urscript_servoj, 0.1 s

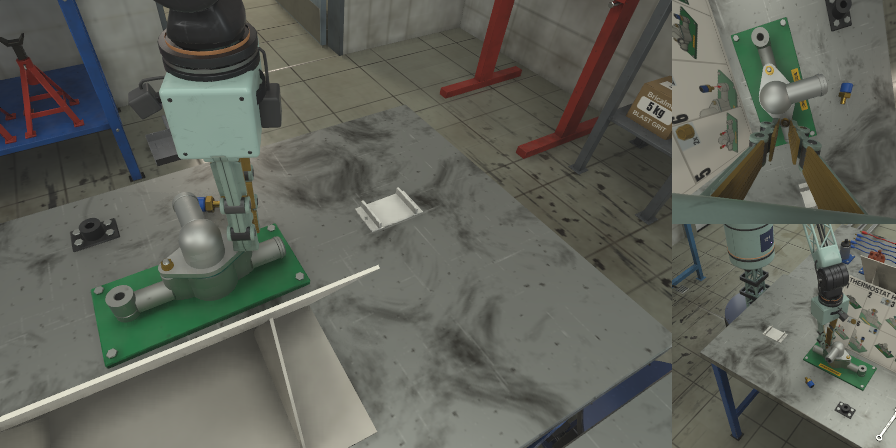R joints 33 58 72 0 50 -9, 835 -533 97, 0 0 -100, -41 -91 0, 20. Torso joints 228. Camera 923 -121 538, -33 -60 -73, -88 47 2
servoj([0.5838, 1.0131, 1.2527, -0.0020, 0.8744, -0.1644])
rq_move(226)
set_torso([0.228])

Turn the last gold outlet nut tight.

servoj([0.5885, 1.0147, 1.2488, -0.0014, 0.8763, -0.5445])
